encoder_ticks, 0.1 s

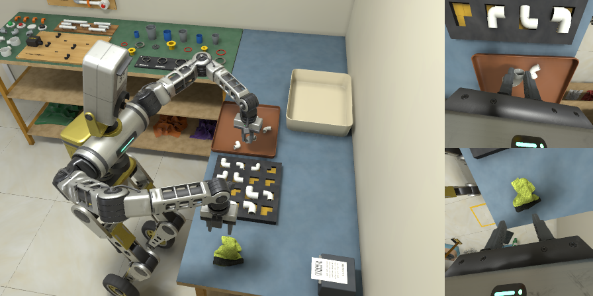R joints 118 17 -119 69 -58 82 -62, 533 -110 183, 0 0 -100, 97 26 0, 55. L joints 115 72 -119 101 -84 84 -58, 416 390 90, 0 1 -100, -100 -10 0, 21. Torso joints 360. Base. Camera 855 -704 1292, -31 61 -73, 90 44 -2
3386,2241,693,2830,1390,2986,1341,55,3352,2869,694,3200,1090,2999,1393,21,360,0,0,2048

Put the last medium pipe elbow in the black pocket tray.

3386,2241,693,2830,1390,2985,1341,55,3314,2754,714,3155,1125,2963,1476,0,361,0,0,2048
